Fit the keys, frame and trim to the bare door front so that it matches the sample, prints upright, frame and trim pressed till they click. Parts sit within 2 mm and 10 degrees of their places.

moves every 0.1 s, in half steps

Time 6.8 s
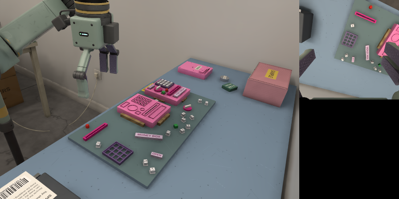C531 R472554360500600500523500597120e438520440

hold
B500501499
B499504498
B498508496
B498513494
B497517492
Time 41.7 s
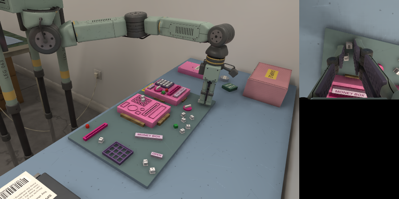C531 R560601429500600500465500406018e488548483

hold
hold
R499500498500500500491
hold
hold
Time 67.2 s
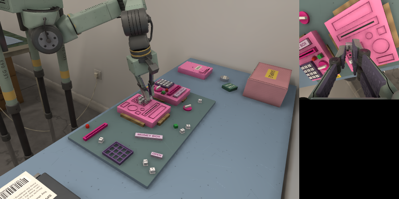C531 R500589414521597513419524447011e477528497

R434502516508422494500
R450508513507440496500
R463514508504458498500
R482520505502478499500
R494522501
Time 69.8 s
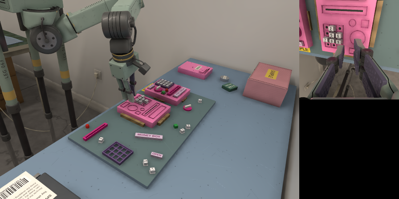C531 R486589408513597520451524416018e479523488

R443498387483478511500
R438502377481476510500e526518412
R440502380481478510500e531544412
R441500384480478508500e525544419
R453504405481482508500e515532434
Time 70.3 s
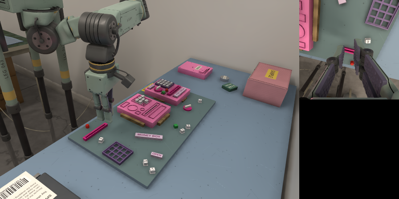C531 R471589377502600505467506406018e486529465

R465512433487486505500
R479514459490492503500
hold
hold
R501500502500500500500
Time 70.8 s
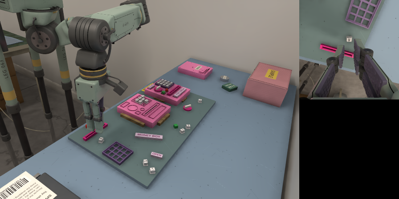C531 R467591370500600500472500404018e487532458

hold
R500514500
R502534499500502500500
R500546500500504500500
R500542500
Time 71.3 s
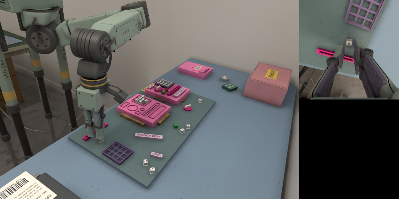C531 R467598370500600500470500404018e488534458

R500530500
R500520500
R500512500
R500506500
R500502500
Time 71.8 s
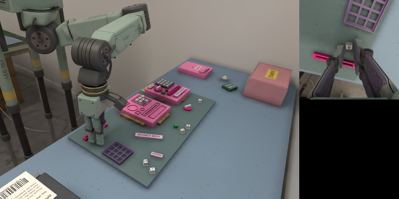C531 R467602370500600500470500404018e488536458

hold
R500500500500500500490
hold
hold
hold
hold
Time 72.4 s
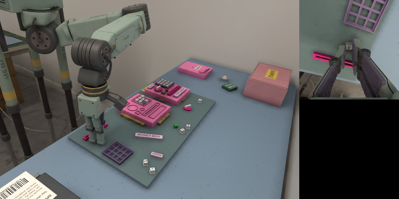C531 R467602370500600500470500404012e488536458

hold
R500500500500500500496
hold
hold
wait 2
R500488500
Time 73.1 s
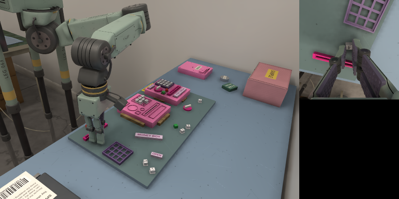C531 R467602370500600500470500404011e488536458

R501472502500502500500
R507452510502518499500
R516444521504538498500
R525452534505562497500
R529470543505580497500
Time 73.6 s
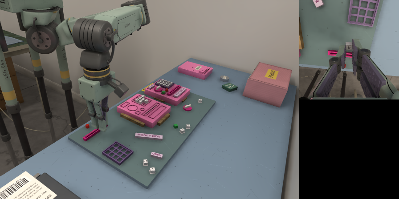C531 R470591374502600502448502415011e487533461

R535488549506594495500
R537496553505598493500
R538500555505600493500e502530555
R537500553504598491500
R538502550502600490500
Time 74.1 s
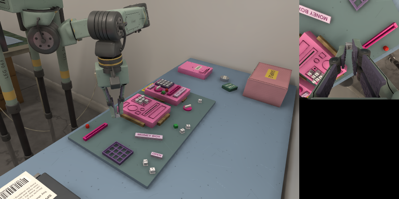C531 R478589386508600502403508476011e488538476

R539500552500602491500
R537500553498602492500
R537500553498602492500
R536500551496600493500
R535500549495598494500
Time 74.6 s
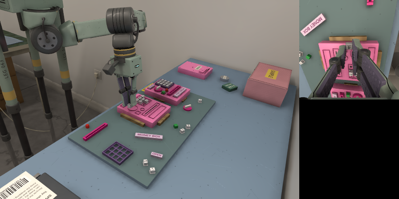C531 R489589401512599488427517567011e483549497

R536500551493602495500
R536500551493600495500
R536502551492600497500
R533502550493598499500e481554528
R532500549494594501500e483520524
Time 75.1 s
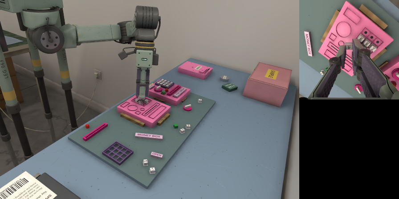C531 R497589413500597475498525597011e476564511

R528502544494584501500e489496517
R523506535496566500500e494496510
R514516522497548499500e497498506
R507518510500524500500e497488506
R502520504500508500500e494488510
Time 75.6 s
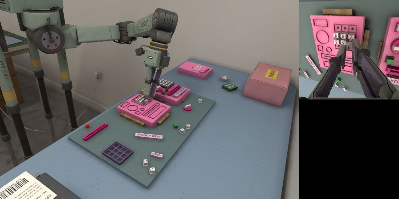C531 R503592422484596476553529580011e474563513

R500514500
hold
R500500500
hold
hold
R500506500502500499500
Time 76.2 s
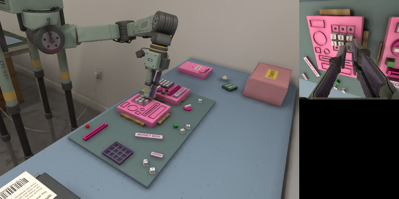C531 R503594422484596476553529579011e473562514

R500510500504500498500
R500510500
R502506499
hold
hold
hold
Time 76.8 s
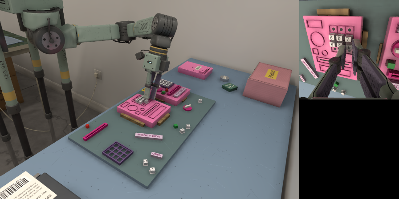C531 R503595422484596477554528580011e474562514

R500500500500500500510
R500500500500500500507
hold
hold
R500492500
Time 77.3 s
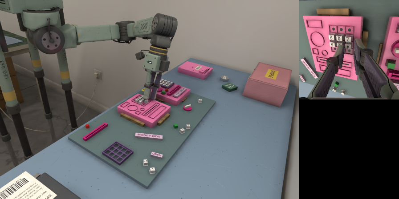C531 R503595422484596477554528580018e474562514

R500478500
R508470489502492499500
R521470471505476497500
R537480447510456497500
R555490424515436494500
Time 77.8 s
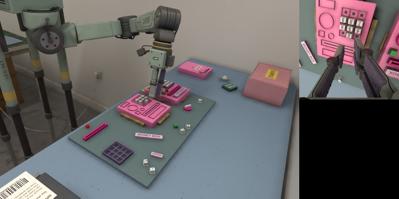C531 R509589415491597480535522591018e477555508

R565500409520422494500
R572500401521414496500
R572500401520416499500
R568500406518420500500
R554506422516434501500
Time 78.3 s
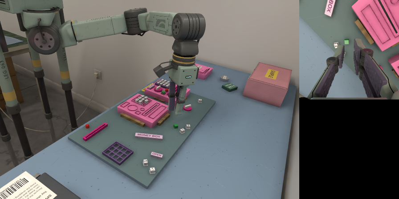C531 R525589392500600494471506595018e488542477

R538512444512450501500
R524514467507468501500
R511508487
hold
hold
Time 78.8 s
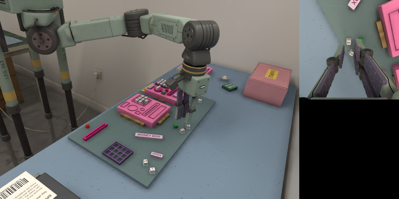C531 R531591384500600500448500585018e489541464

R500524500
R500546500500498500500
R500550500
R500536500
R500524500
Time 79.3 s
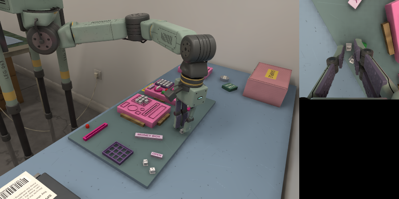C531 R531600384500600500447500585018e490545465

R500516500
R500508500
R500504500
hold
R500500500500500500489
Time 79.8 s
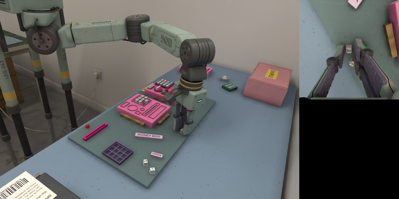C531 R531602384500600500447500585018e490546465

R500500500
hold
hold
hold
hold
R500500500500500500497
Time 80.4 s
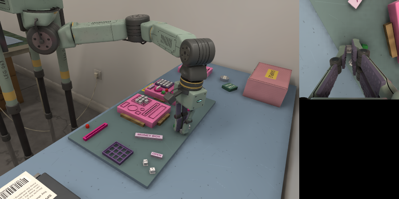C531 R531602384500600500447500585010e490546465

R500500500500500500497
R500500500500500500497
hold
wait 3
R500486500
R500468500500498500500
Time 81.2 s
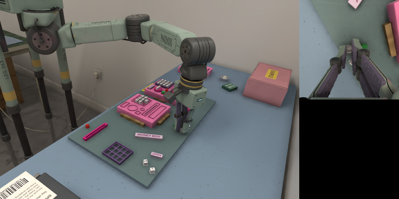C531 R531600384500600500447500585009e490546465

R496450505497482499500
R489442510496460497500
R482454518495436496500
R475472522495416496500
R473490526497404495500
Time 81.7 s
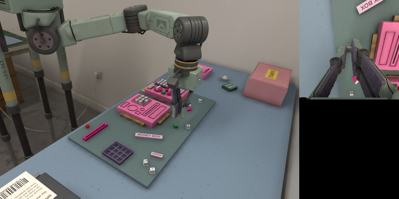C531 R527589388504600498412505548009e488539471

R471498526496398493500
R472500528498398492500
R470500529501396493500
R470500529503394492500
R471500526503398492500e491474509
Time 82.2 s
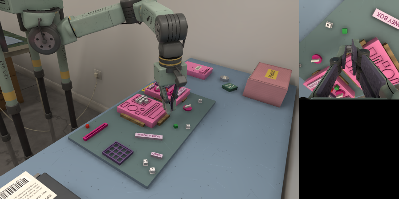C531 R519589395511599505409513460009e485531478

R470500529503394494500
R471500531506394495500
R470500529507394496500
R467498528507394496500
R468500530508396498500e498494496
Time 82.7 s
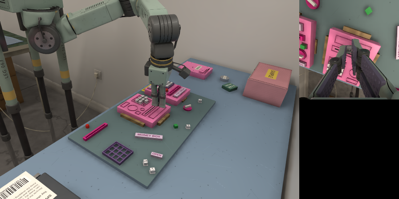C531 R511589403505598519479519404009e482524478

R468500530509396500500e504510503
R469502527510394502500e501508506
R471500526509398504500
R470498525509402504500
R474500523506412503500
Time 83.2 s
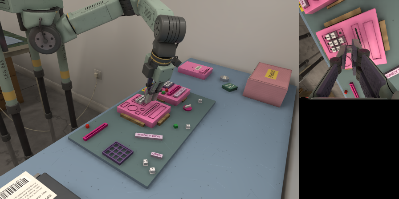C531 R503589410483596521561527425009e481524481

R480508517505432504500
R486514512502454504500e501516524
R492520506501476502500e509532518
R496522502e510532511
R500516500e506520503
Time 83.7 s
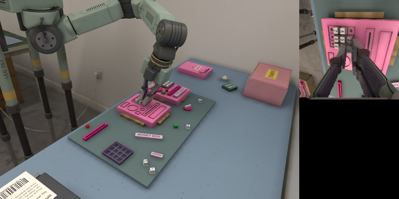C531 R500594412476596516579529447009e482527486

hold
hold
hold
R500504500
R500510500502500499500
R500510500
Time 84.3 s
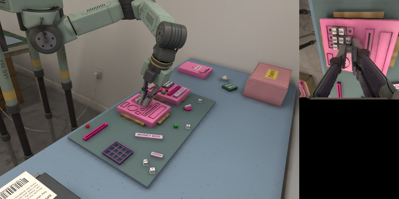C531 R500595412476596517579529446009e482528486

R500506500
hold
hold
hold
R500500500500500500507
hold
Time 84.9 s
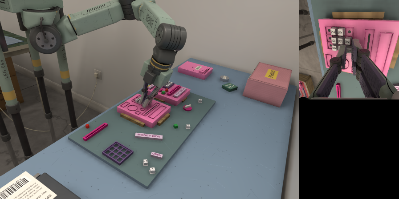C531 R500595412476596517579529447010e482529486

hold
hold
R500492500
R500478500
R511470503499498498500
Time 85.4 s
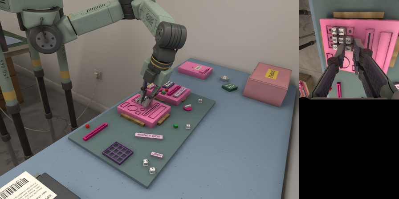C531 R500594412476596517579529447017e482528486

R532470510498494496500
R560478520495488494503
R585490528492482489500
R602498535493478486500
R610502537492478484500
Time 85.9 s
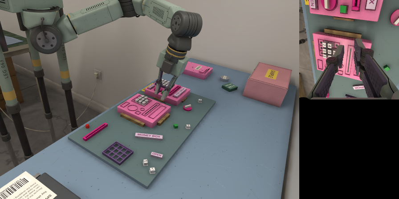C531 R517589418482598510587521456020e481527488

R613502538492478484500
R616500541492476481500
R611500539495478482500
R602500535495480482500
R586506530497484486500
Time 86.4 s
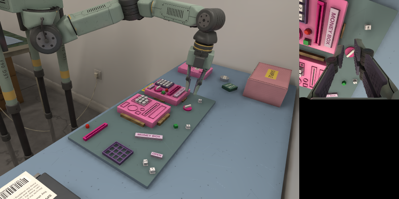C531 R546589428495600502596506473020e482530488

R563512521496488488500
R540514511498492492500
hold
hold
R500500500
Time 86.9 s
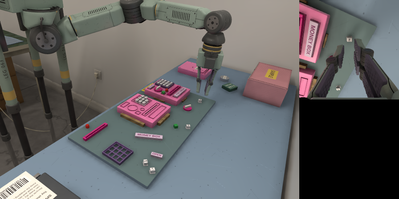C531 R555591431500600500598500479020e483532486

hold
R500514500
R500534500
R500546500
R500542500
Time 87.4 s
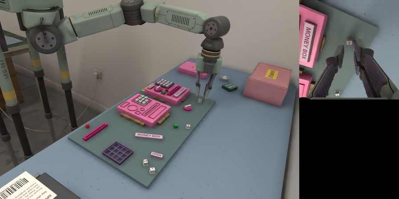C531 R555597431500600500598500479020e484535487

R499530498
R500520500
R500512500
hold
R500502500
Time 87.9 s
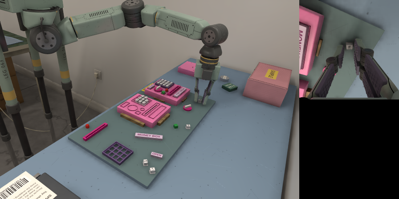C531 R555602431500600500598500479020e484537488

R500500500500500500489
hold
R500500500
hold
hold
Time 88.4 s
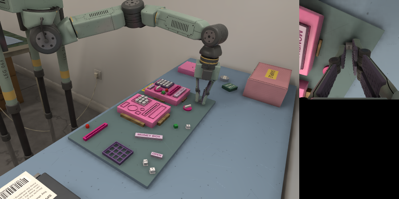C531 R555602431500600500598500479012e484537488

hold
R500500500500500500496
hold
hold
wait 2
R500488500
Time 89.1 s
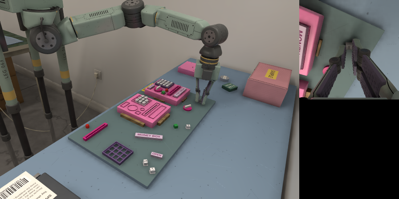C531 R555602431500600500598500479011e484537488

R497474499500504500500
R480454497500518500500
R456444494500536500500
R426450489500560500500
R404468485501580502500
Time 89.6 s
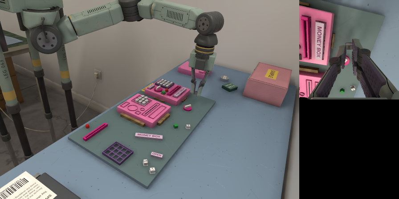C531 R546591430501600500590499456011e481531492

R393486481501590502500e475494551
R386496481501596502500
R387500482499596503500
R384500482499598503500
R382502481499600503500
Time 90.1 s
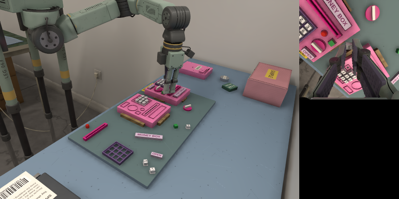C531 R518589425501600500526500404011e474530505

R386502481501598502500
R391502482501594502500
R401502484501584502500
R426508489500562504500
R450516490500544504500
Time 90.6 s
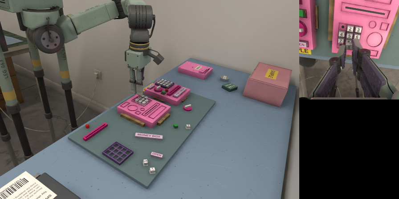C531 R492590421501600500453501412011e472532509

R474520493499524503500
R490520498
R498514501
hold
hold
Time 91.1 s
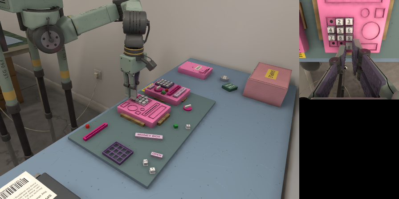C531 R488594420500600500444500417011e473535509

hold
R500506500
R500512500499500498500
R500512500
R500508500
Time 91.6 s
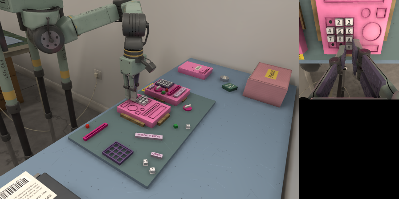C531 R488595420501600499444500417011e473536510

hold
hold
hold
R500500500500500500510
R500500500500500500505
hold
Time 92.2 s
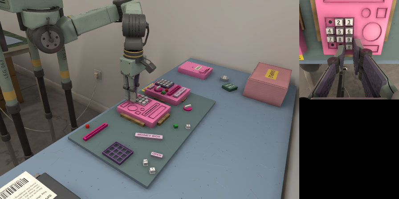C531 R488596420501600499444500417016e473536510

hold
R500494500e502504499
R500484500
R504478487500504500503
R508476464500510500500
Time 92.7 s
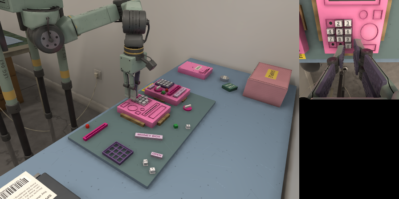C531 R489592418501600499442500418019e473535509

R516480431500520500500
R522492400500528500500
R527498380500536500500
R527502371500538500500
R531500364500540500500
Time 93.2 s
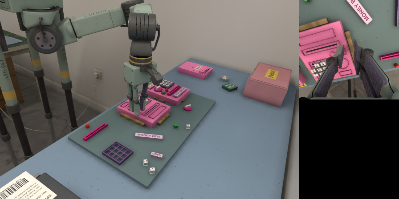C531 R495591390499600500422499438019e485535483

R531500366499538498500
R530500367499538498500
R529502365499538498500
R529502370499538498500
R529500374499536498500
